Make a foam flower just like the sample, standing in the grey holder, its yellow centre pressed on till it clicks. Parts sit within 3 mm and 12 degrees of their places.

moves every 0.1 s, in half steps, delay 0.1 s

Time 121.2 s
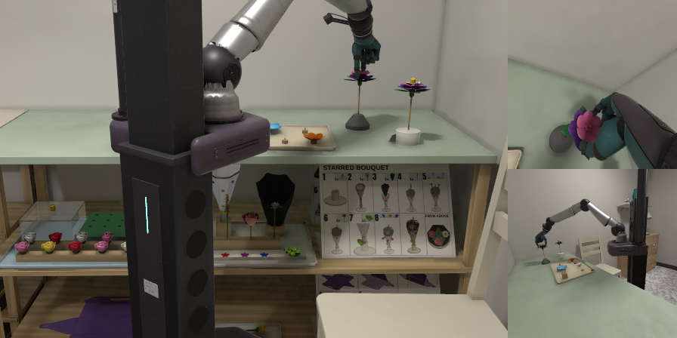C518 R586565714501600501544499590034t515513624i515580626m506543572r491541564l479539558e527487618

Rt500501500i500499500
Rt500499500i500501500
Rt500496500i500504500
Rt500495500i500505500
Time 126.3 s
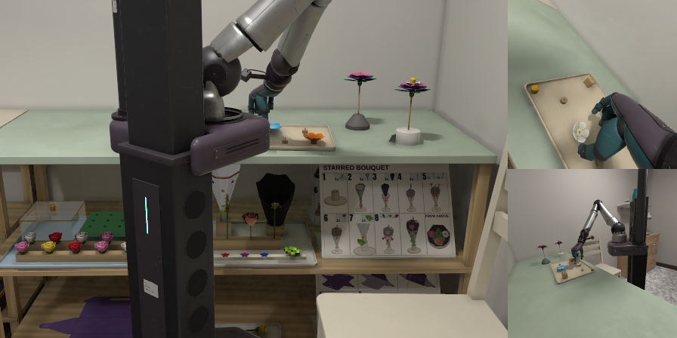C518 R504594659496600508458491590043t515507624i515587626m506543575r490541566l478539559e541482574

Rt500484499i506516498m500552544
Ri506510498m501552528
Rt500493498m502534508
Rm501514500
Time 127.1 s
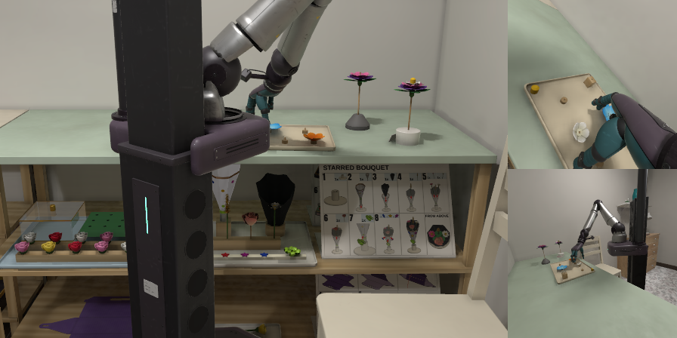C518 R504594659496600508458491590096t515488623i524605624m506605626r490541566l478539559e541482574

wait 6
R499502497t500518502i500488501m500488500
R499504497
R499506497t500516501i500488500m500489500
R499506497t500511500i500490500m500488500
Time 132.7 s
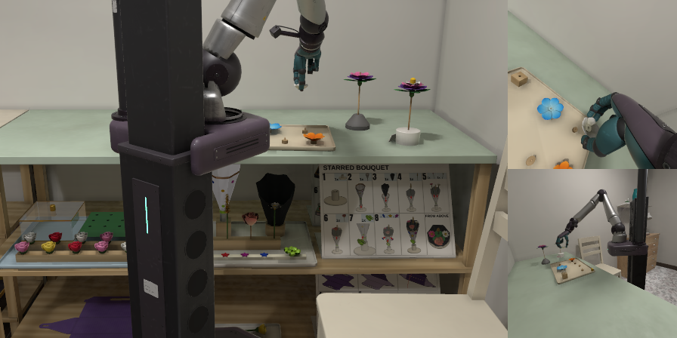C518 R538567679500600509500491600034t515522624i524571625m506572625r490540563l479539557e520467578

R609446560501542498500
R611450561501542498500
R610454563501542498500
R612460563501540498500
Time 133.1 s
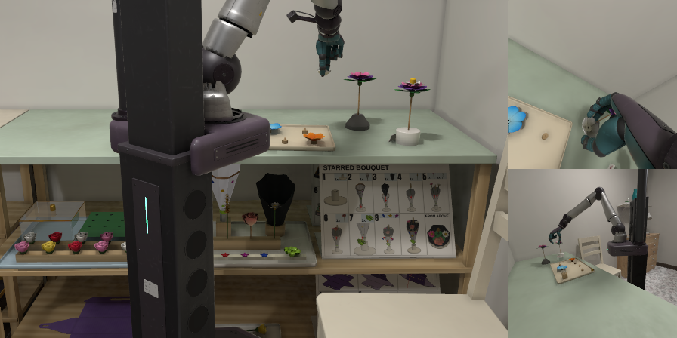C518 R556558689502600508524491597034t515522624i524571625m506572625r490540563l479539557e516466589

R614466564501538498500
R616474565501536498500
R616484565501534498500
R612498563501530498500
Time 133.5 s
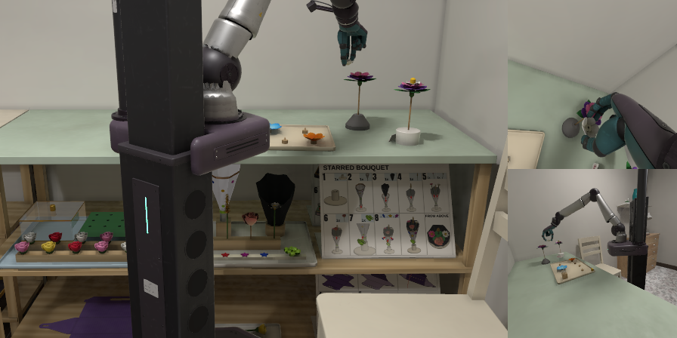C518 R575553700503600508545491589034t515522624i524571625m506572625r490540563l479539557e517471602

R605510559501526498500
R589522550501520498500
R573526540501516498500
R552526527
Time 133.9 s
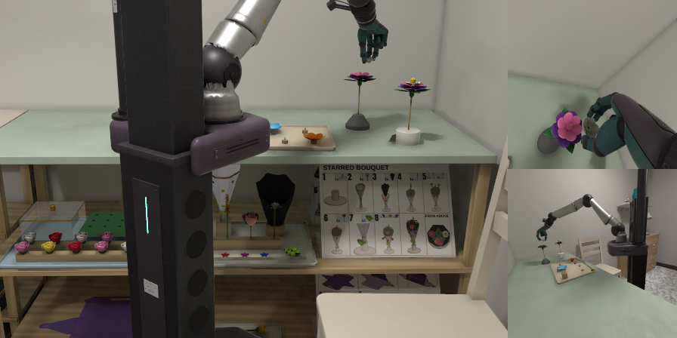C518 R591553709505600507557492582034t515522624i524571625m506572625r490540563l479539557e522482616

R534520517
R518512508
hold
hold
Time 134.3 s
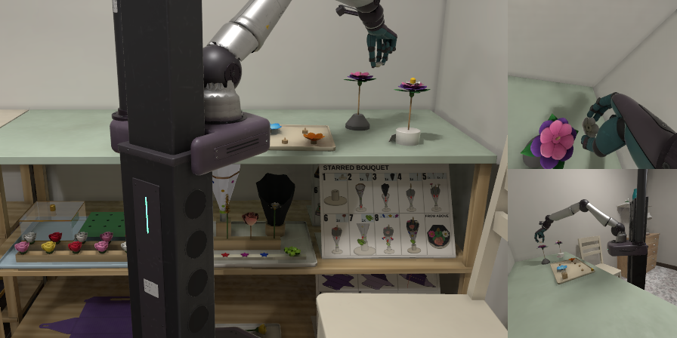C518 R600557714506600507562491578034t515522624i524571625m506572625r490540563l479539557e526489621

hold
hold
R484500497
R470500496
R451500495
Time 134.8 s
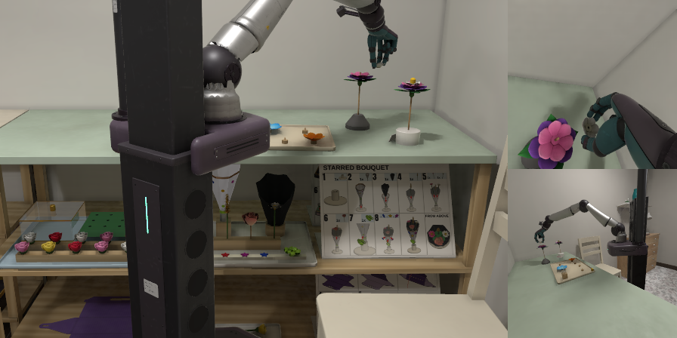C518 R600557714506600507562491578034t515522624i524571625m506572625r490540563l479539557e526489621

R441500494
R441502495
R447504495
R461506496
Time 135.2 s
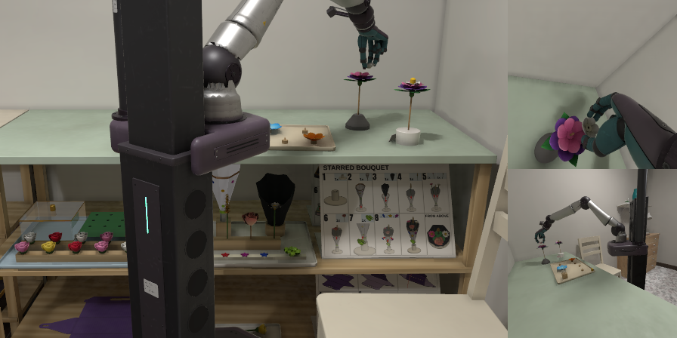C518 R591558714506600507562491578034t515522624i524571625m506572625r490540563l479539557e521484620

R474508496
R487510496
R494508498
R499504497
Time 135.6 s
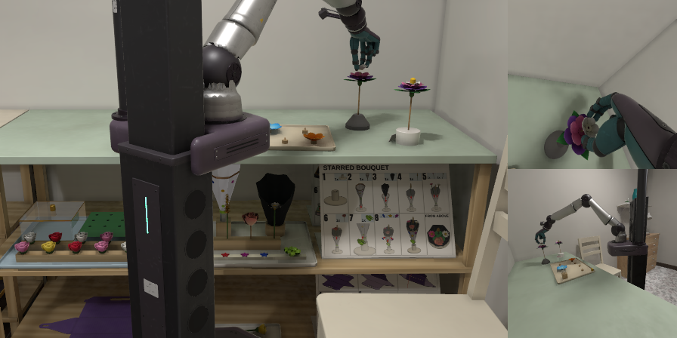C518 R586559714506600507562491578034t515522624i524571625m506572625r490540563l479539557e517482620

hold
hold
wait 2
R499502497
R499506497
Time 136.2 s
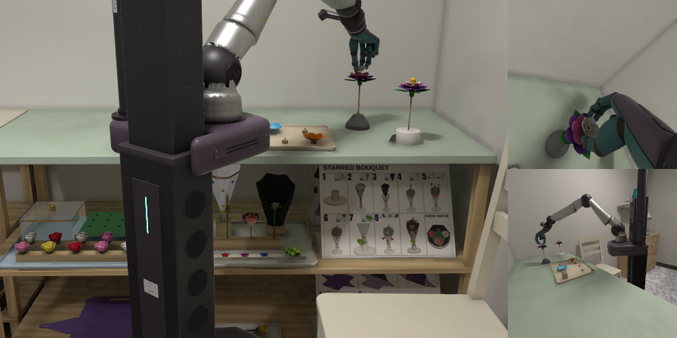C518 R586560714506600507562491578034t515522624i524571625m506572625r490540563l479539557e518482620

R499508497
R501510498
R501508498
R501510498
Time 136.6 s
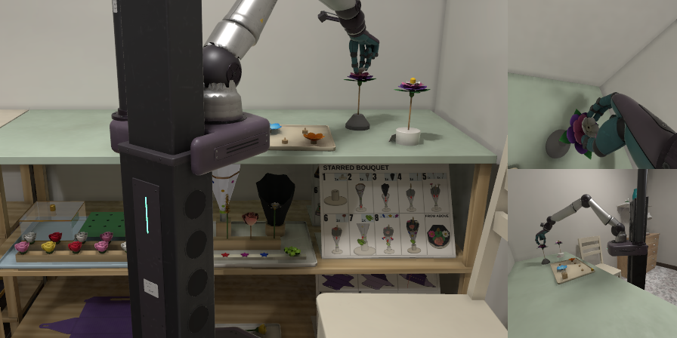C518 R586562714506600507562491578034t515522624i524571625m506572625r490540563l479539557e518482620

hold
hold
hold
hold
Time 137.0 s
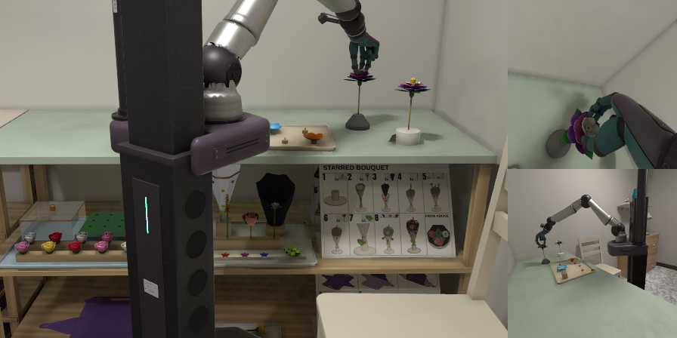C518 R586563714506600507562491578034t515522624i524571625m506572625r490540563l479539557e518483621

hold
Rt500501500m500499500
Rt500499500m500500501
Rt500498500i500502500m500502500
Rt500496500i500505500m500505500
Rt500496500
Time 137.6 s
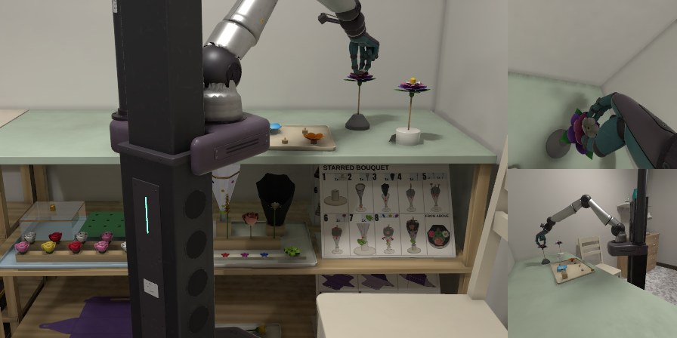C518 R586563714506600507562491578035t515522624i524571625m506572626r490540563l479539557e518483621

Ri500502500
Rt500497500
Rt500497500m500502500
Rt501497500
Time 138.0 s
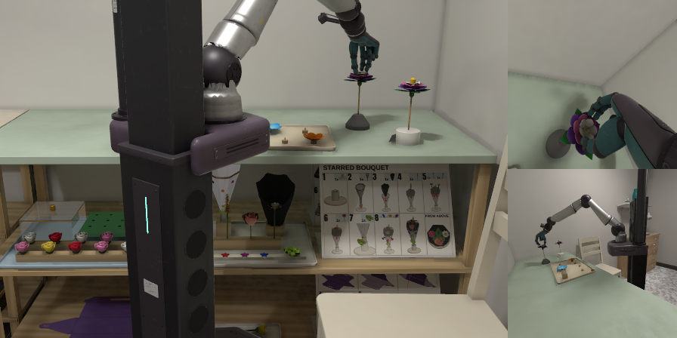C518 R586563714506600507562491578041t515519624i524575625m506575625r490540563l479539557e518483621

R499498497t501497500
R499496497
R499494497
R499484497t500498500
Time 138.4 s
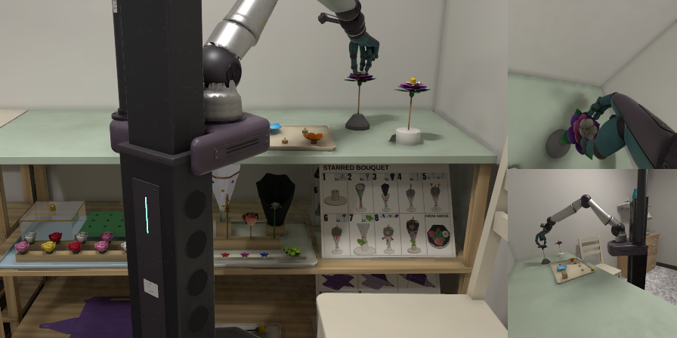C518 R586562714506600507562491578043t515517624i524575625m506576625r490540563l479539557e518483621

R499470496t500500501i500501500r500500501l500500501
R481462488499504502500r500500502l500500502
R452460472499506502500
R421470458499510504500i500501501r500500502
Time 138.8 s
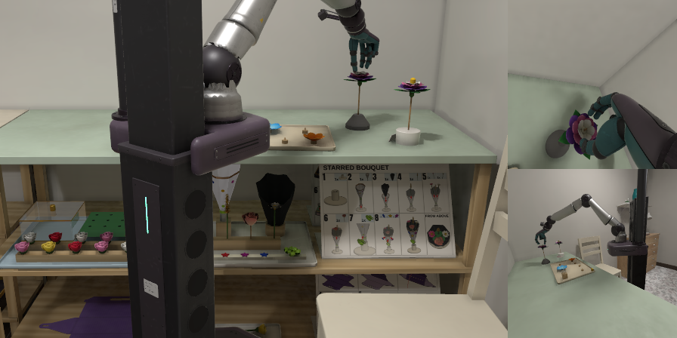C518 R586559713506600507562491578045t516516625i524575625m506577625r490540564l479539558e517481620

R398486444497512503500l500500501
R387502438496516505500t499500499
R384516435496518507500
R384524435495520509500
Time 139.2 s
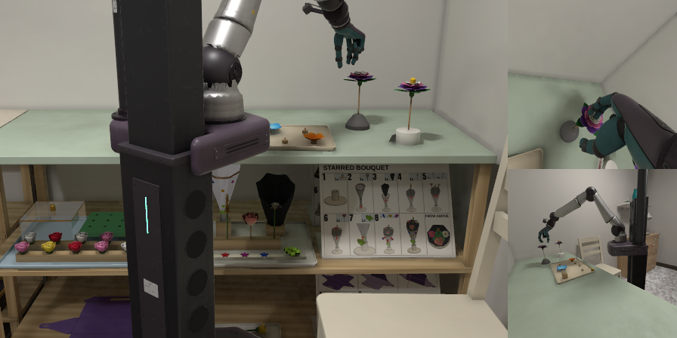C518 R571556706504600505567493574045t515517625i524576626m506577625r490540566l479539559e504472615

R384528435495522509500
R384530435495522509500
R384532437493522508500
R384536435493524508500
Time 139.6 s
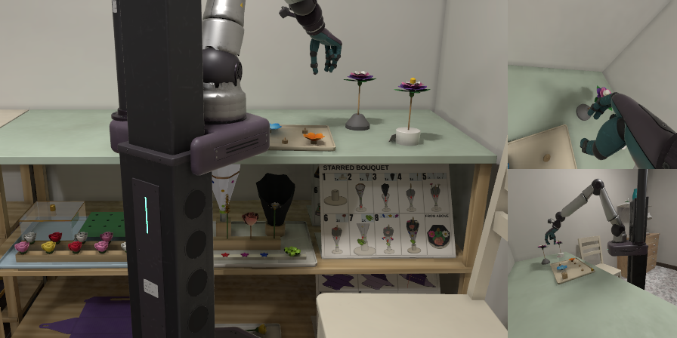C518 R551561696500600503576498565045t515517624i524576626m506577625r490540566l479539559e489466610

R386538436493524508500
R386538436495526509500
R388538437494526511500
R387540438493526510500
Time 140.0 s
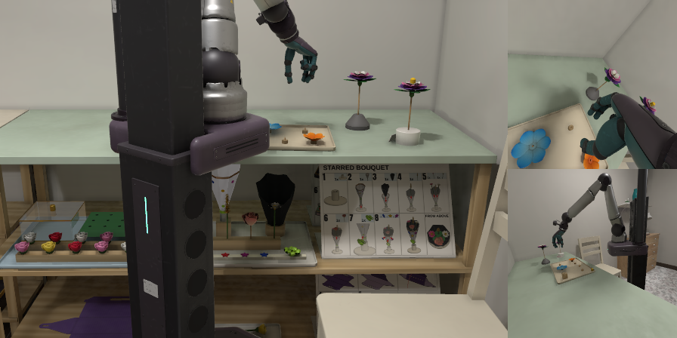C518 R532567685495600500584504554045t515517624i524576626m506577625r490540566l479539559e475463606

R388542437493524510500
R388542437493524508500
R388542437495524509500
R388544437495522509500
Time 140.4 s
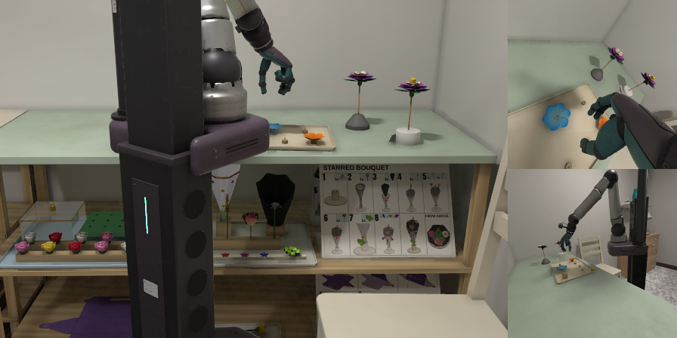C518 R513574675490599498590510542045t515517624i524576626m506577625r490540566l479539559e466462601

R388546437495522509500
R390548437495520509500
R389548439496520507500
R393548440496518507500e451510490
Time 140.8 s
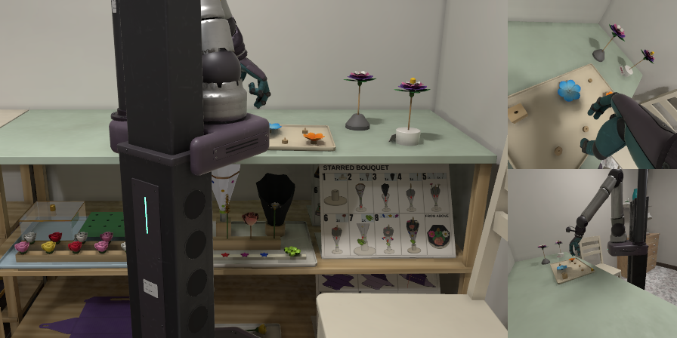C518 R494581665485599497594515529045t515517624i524576626m506577625r490540566l479539559e459462597

R397550441496516507500
R408548447496512505500
R422544456496510505500
R442536466
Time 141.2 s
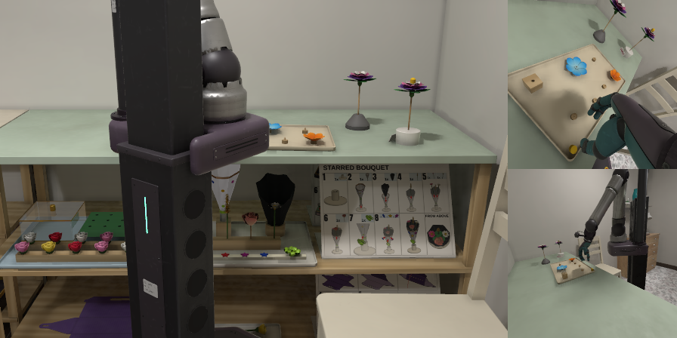C518 R476590656481598497596519520045t515517624i524576626m506577625r490540566l479539559e451464596

R459528476
R476518484499502502500
hold
hold
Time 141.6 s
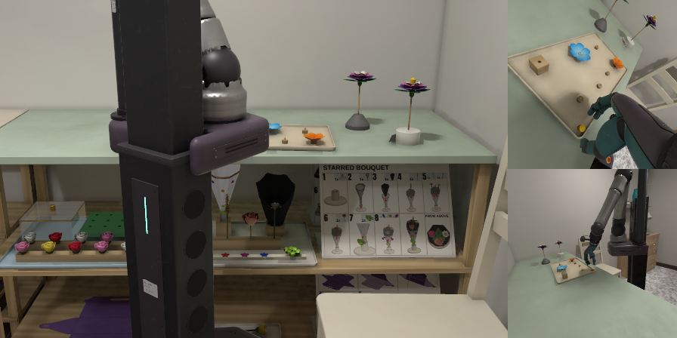C518 R468595651480598496596520517045t515517624i524576626m506577625r490540566l479539559e446466596

hold
hold
R503510499t500512500i500489499m500489500
R503520499
R501530498t500501500i500499500m500499500
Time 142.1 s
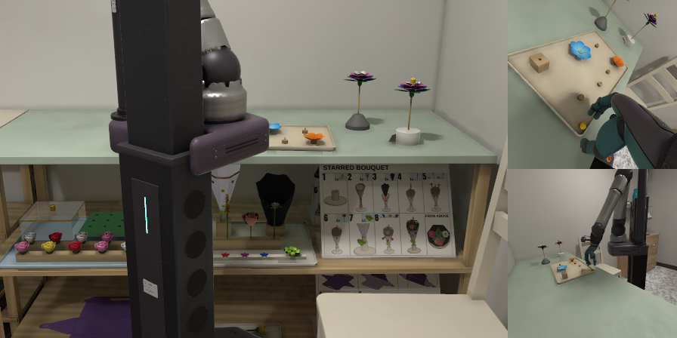C518 R467596651480598496596521516042t515518624i524574626m506575625r490540566l479539559e446466596

R501534498t501505499i499497500m500499499r500500499l500500499
R501532498t500499500i500501500m500499500r500500501l501500500
R503528499t501507499i500495499m500494499r500500499l500500499
R503522499t501510498i500495499m500493499r500500497l500500497
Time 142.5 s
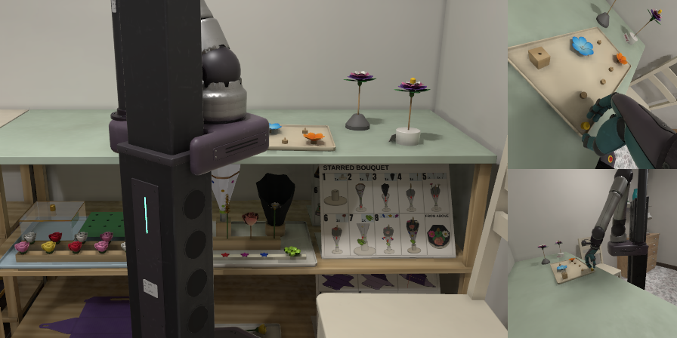C518 R467601651480598496596521516027t515526624i523568625m506569625r490540565l479539559e442469601

R501516498t500502501i500498501m500498501r500500501l500500501
Rt500500501i500500501m500500501r500500501l500500501
Rt499495502i500502501
Rt500498500i500500499
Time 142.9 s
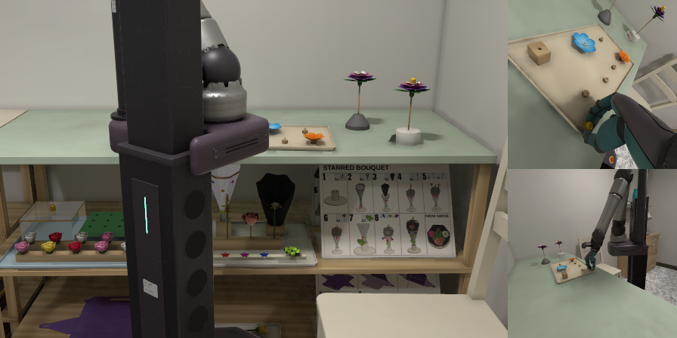C518 R467604651480598496596521516020t515530624i524565626m506565625r490540566l479539559e440471603

Ri500499500
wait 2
Rt500504500i500495500m500495500
Ri500494500
Ri500494500m500495500
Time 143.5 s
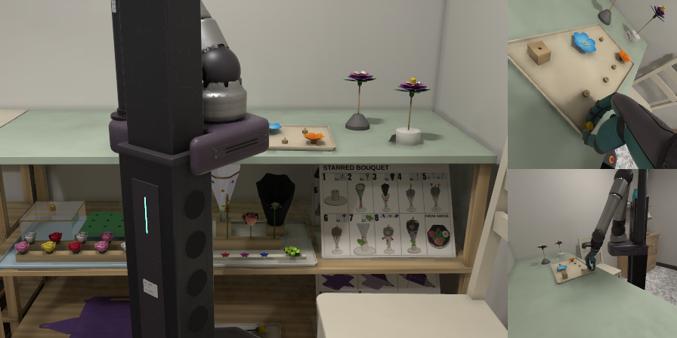C518 R467605651480598496596521516018t515530624i524563626m506563625r490540566l478539559e440472603

Rt500503500i500494500m500495500
Rt500503500i500494500m500495500
Rt500499500i500494500m500495500
Rt500502499i500498499m500499499
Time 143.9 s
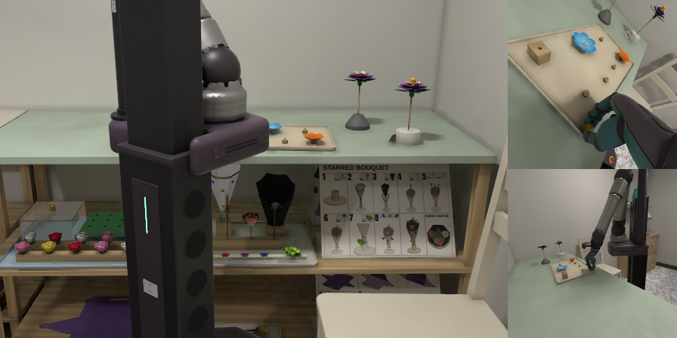C518 R467604651480598496596521516010t515532625i524556626m506558626r490540566l478539559e440471603

Rt500505499i499498499m500499499r500500498l501500499
Rt500508499i499498499m500498499r500500497l501500497
hold
Rt501506499r500500497
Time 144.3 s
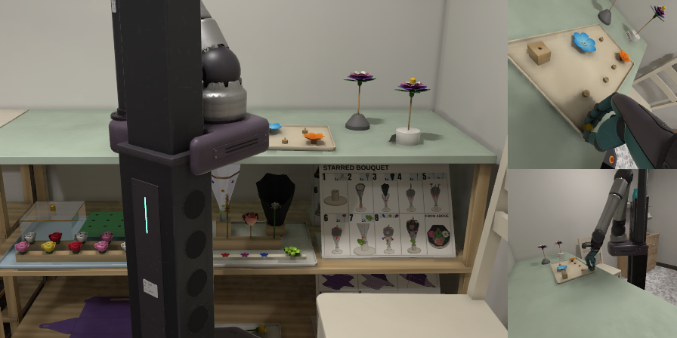C518 R467604651480598496596521516010t515532625i524556626m506558626r490540564l479539557e440471603

R503500499r500501498l500501498
hold
hold
hold
R506500502
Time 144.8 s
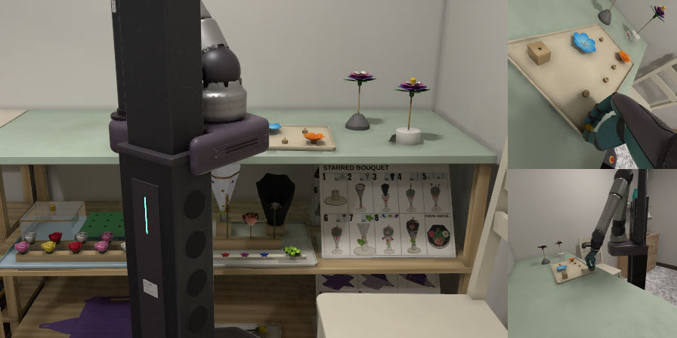C518 R467604651480598496596521516009t515532625i524556626m506557626r490541561l479540555e440471603

R511498504
R517498507
R518498508
R518500508
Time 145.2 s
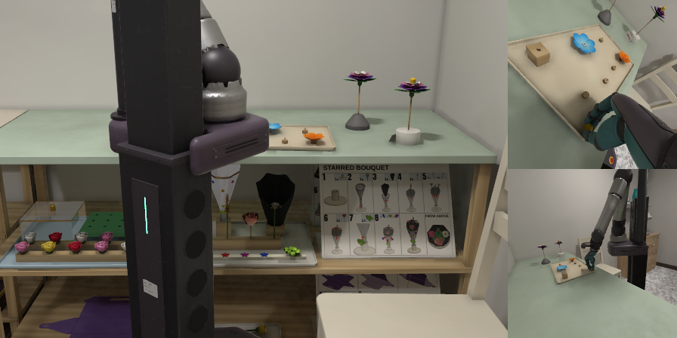C518 R469604652480598496596521516009t515532625i524556626m506557626r490541561l479540555e441471604

R517502507
hold
hold
R503500499
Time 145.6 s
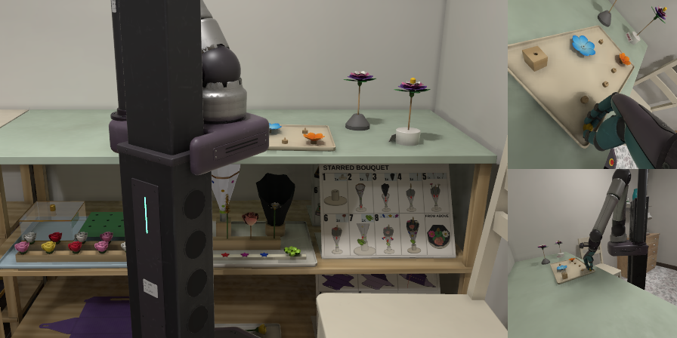C518 R471604653479598496596521516009t515532625i524556626m506557626r490541561l479540555e442472606

R503500499
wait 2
Rt500503499i500499499m500499499
Rt500499500i500499500m500499500
Rt500498500i500502500m500502500
Rt500496500i500504500m500505500
Rt500493500i501512500m500510500r500500501l500500501
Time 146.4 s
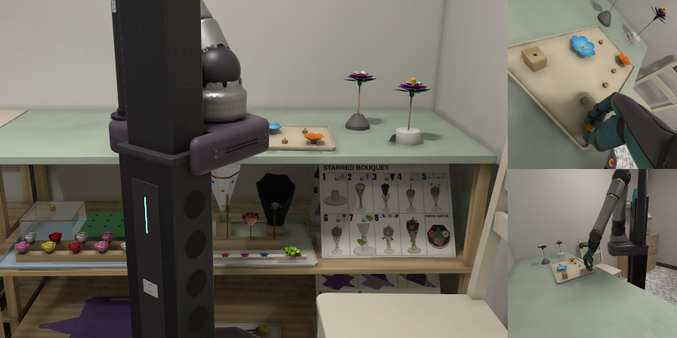C518 R472604653480598496596521516011t515531625i524556626m506558626r490541561l479540555e442472606

Rt500495500i500511500m500508500r500500502l500500502
Rt500499500i499506500m500504500
Ri499501499r500500502l500500502
Rt500502500r500500502l500500502
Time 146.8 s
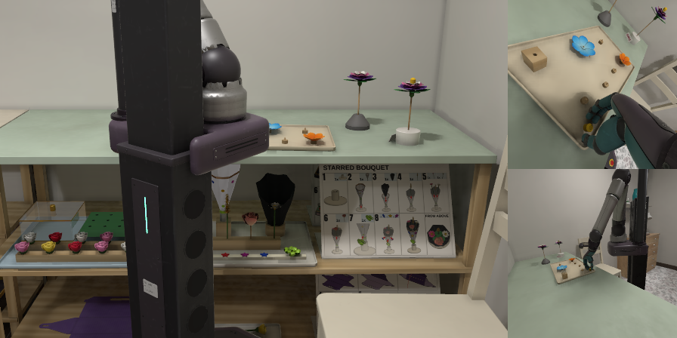C518 R472605653480598496596521516027t515525625i524567626m506567626r490541563l479540557e442472606

hold
Rr500500502
Rl500499501
R499500497502500494500
R495500496504500482500
R491500495505500472500
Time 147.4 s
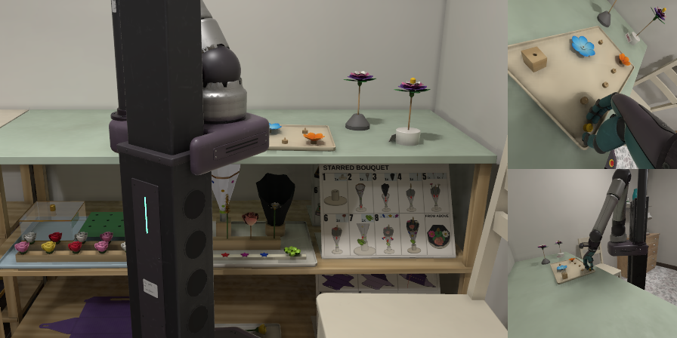C518 R472605653481598497597519516024t515527625i524566625m506566626r490541566l478539559e441472606

R489500496507500466500i500499500l501500500
R493500496505500470500
hold
hold
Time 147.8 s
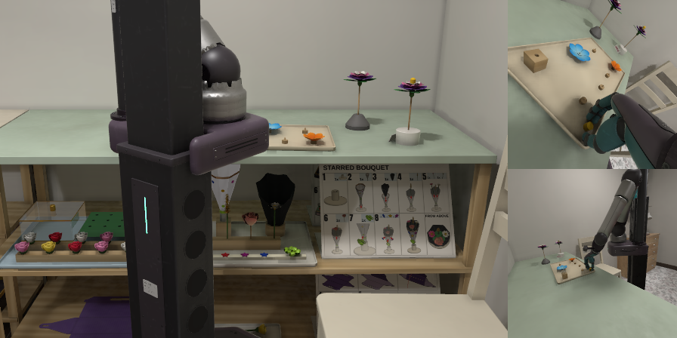C518 R471605653496600499599504517024t515527625i524566625m506566626r490541566l479539559e429478601

hold
hold
hold
Rt500507499i500496500m500494499
hold
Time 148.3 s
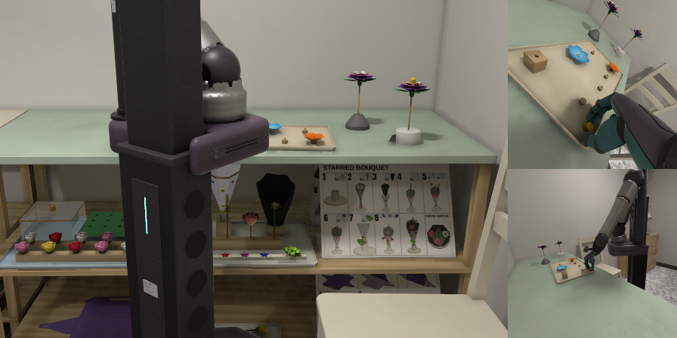C518 R471605653500600500599500517024t515527625i523565625m506566626r491541566l479539559e426479600

Rm500494500
Rt500504500i500496500m500496500
Ri500496500m500496500
Rt500498500i500496500m500499500
